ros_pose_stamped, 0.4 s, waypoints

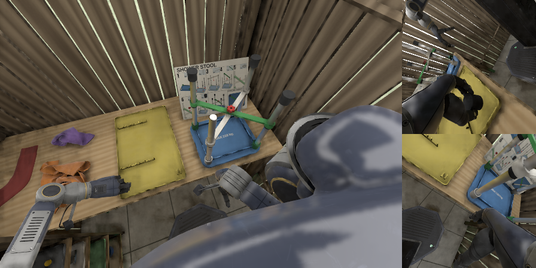R 167 -168 927, -40 2 -92, 88 -26 -39, 96, tips 15 -12 123, 21 106 124, 4 106 125, -13 107 122, -28 104 102. L 388 212 867, 32 -25 -91, 41 91 -11, 30, tips 15 -22 124, 24 -68 125, 6 -66 125, -10 -41 58, -21 -40 52. Base. Head -27 59. Camera 93 -29 1572, 47 -23 -85, -45 -89 0
right_pose: {position: {x: 0.1669, y: -0.1682, z: 0.9266}, orientation: {x: -0.778, y: -0.595, z: 0.157, w: 0.130}}
right_gripper: {position: 0.0960}
right_thumb: {thumb_x: 0.0150, thumb_y: -0.0120, thumb_z: 0.1231}
right_index: {index_x: 0.0211, index_y: 0.1056, index_z: 0.1242}
right_middle: {middle_x: 0.0040, middle_y: 0.1063, middle_z: 0.1253}
right_ring: {ring_x: -0.0125, ring_y: 0.1067, ring_z: 0.1216}
right_little: {little_x: -0.0281, little_y: 0.1044, little_z: 0.1022}
left_pose: {position: {x: 0.3884, y: 0.2122, z: 0.8673}, orientation: {x: 0.194, y: 0.959, z: -0.093, w: 0.185}}
left_gripper: {position: 0.0301}
left_thumb: {thumb_x: 0.0152, thumb_y: -0.0218, thumb_z: 0.1244}
left_index: {index_x: 0.0242, index_y: -0.0676, index_z: 0.1254}
left_middle: {middle_x: 0.0064, middle_y: -0.0664, middle_z: 0.1253}
left_ring: {ring_x: -0.0097, ring_y: -0.0411, ring_z: 0.0578}
left_little: {little_x: -0.0214, little_y: -0.0402, little_z: 0.0525}
base: {forward: 0.0000, left: 0.0000, turn_left: 0.000}
head: {pan: -0.463, tilt: 1.021}

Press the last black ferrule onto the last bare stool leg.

right_pose: {position: {x: 0.1668, y: -0.1683, z: 0.9268}, orientation: {x: -0.776, y: -0.598, z: 0.153, w: 0.127}}
left_pose: {position: {x: 0.4018, y: 0.1719, z: 0.9473}, orientation: {x: 0.190, y: 0.960, z: -0.092, w: 0.186}}
left_gripper: {position: 0.0154}
left_thumb: {thumb_x: 0.0151, thumb_y: -0.0357, thumb_z: 0.1215}
left_index: {index_x: 0.0234, index_y: -0.0624, index_z: 0.1243}
left_middle: {middle_x: 0.0060, middle_y: -0.0589, middle_z: 0.1229}
left_ring: {ring_x: -0.0106, ring_y: -0.0426, ring_z: 0.0558}
left_little: {little_x: -0.0210, little_y: -0.0402, little_z: 0.0524}
base: {forward: 0.0003, left: -0.0007, turn_left: 0.000}
head: {pan: -0.458, tilt: 1.023}
